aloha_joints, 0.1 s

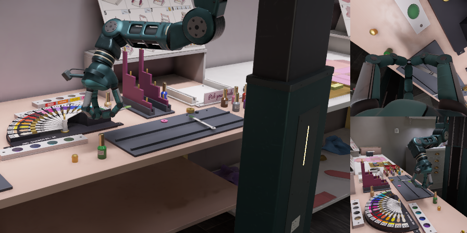R joints -13 2 85 40 -83 94, 375 141 90, 0 0 -100, 9 -100 0, 10, tips 0 -13 136, 13 7 136, -11 7 137. Torso joints 835. Base. Camera -594 1040 564, 58 -74 -33, -78 -63 4
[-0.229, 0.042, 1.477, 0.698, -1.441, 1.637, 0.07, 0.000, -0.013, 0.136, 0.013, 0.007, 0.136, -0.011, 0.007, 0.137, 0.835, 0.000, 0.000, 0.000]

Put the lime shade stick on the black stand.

[-0.229, 0.040, 1.479, 0.698, -1.442, 1.639, 0.00, 0.000, -0.011, 0.134, 0.009, 0.004, 0.134, -0.007, 0.004, 0.133, 0.835, 0.055, 0.000, 0.000]
